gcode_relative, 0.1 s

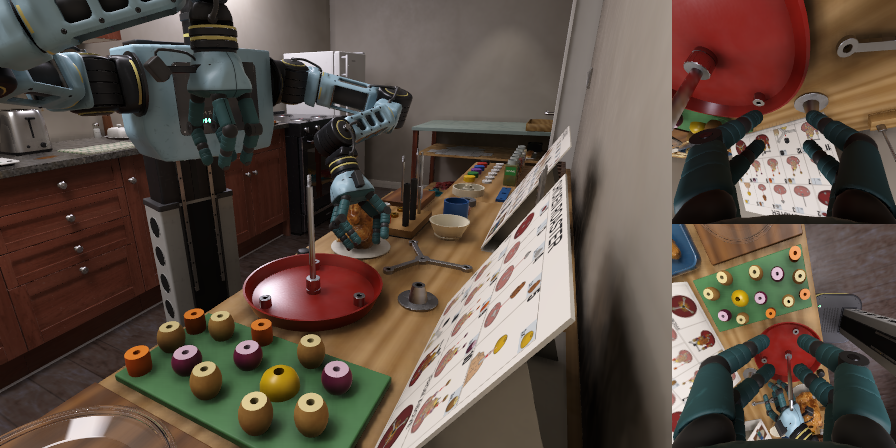R 429 -177 1102, 1 0 -100, -100 -1 -1, 28, tips 19 -22 131, 19 22 131, -19 18 131, -19 -18 131. L 468 82 910, 57 -20 -80, 33 94 0, 44, tips 19 30 131, 19 -30 131, -19 -30 131, -19 30 131. Base. Camera 929 -463 1197, -66 67 -34, 71 70 -2

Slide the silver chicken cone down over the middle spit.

T1 G91 G1 X0.0 Y0.0 Z0.0 A0.0 B0.0 C0.0 S28.4
T2 G91 G1 X21.1 Y6.4 Z-3.4 A-0.5 B-1.2 C2.0 S44.5
